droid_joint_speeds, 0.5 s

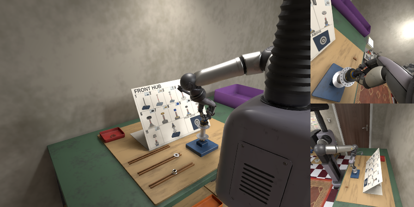R joints 133 64 34 111 -95 -103 154, 389 -358 169, 0 0 -100, -46 -89 0, 2, tips 10 30 103, 22 50 106, 4 40 102, -8 36 47. Torso joints 843. Base. Camera -14 341 549, 67 -65 -37, -70 -72 -1

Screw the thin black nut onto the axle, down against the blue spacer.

[0.01, 0.01, 0.00, 0.01, 0.00, -0.01, 0.00, 0.73, 0.000, -0.030, 0.002, 0.001, 0.029, 0.001, 0.000, 0.033, 0.004, 0.000, -0.002, 0.008, 0.000, 0.000, 0.000, 0.000]
